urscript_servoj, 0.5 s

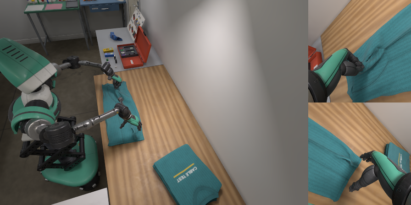R joints -39 136 40 94 107 -57 36, 562 -250 141, -32 0 -95, 95 1 -32, 96, tips 15 -12 123, 21 106 124, 4 106 125, -13 107 122, -28 104 102. L joints 74 53 -61 105 61 -86 45, 537 213 85, -26 1 -97, -97 -1 26, 0, tips 13 -44 124, 21 -47 125, 5 -49 127, -13 -47 122, -28 -49 109. Torso joints 202. Base. Camera 488 -900 1100, 23 63 -74, 95 -30 4
servoj([-0.6747, 2.3654, 0.7061, 1.6324, 1.8719, -0.9961, 0.6370]) # right
rq_move(0) # right
set_thumb([0.015, -0.012, 0.123]) # right
set_index([0.021, 0.106, 0.124]) # right
set_middle([0.004, 0.106, 0.125]) # right
set_ring([-0.013, 0.107, 0.122]) # right
set_little([-0.028, 0.104, 0.102]) # right
servoj([1.2993, 0.9271, -1.0647, 1.8260, 1.0655, -1.5079, 0.7933]) # left
rq_move(255) # left
set_thumb([0.013, -0.044, 0.124]) # left
set_index([0.021, -0.047, 0.125]) # left
set_middle([0.005, -0.049, 0.127]) # left
set_ring([-0.013, -0.047, 0.122]) # left
set_little([-0.028, -0.049, 0.109]) # left
set_torso([0.202])
set_base([0.000, 0.000, 0.0000])

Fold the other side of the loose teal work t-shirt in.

set_little([-0.028, 0.105, 0.102]) # right
servoj([1.3093, 0.9301, -1.0543, 1.8347, 1.0584, -1.5090, 0.7950]) # left
set_thumb([0.020, -0.080, 0.103]) # left
set_index([0.019, -0.027, 0.115]) # left
set_middle([0.005, -0.036, 0.119]) # left
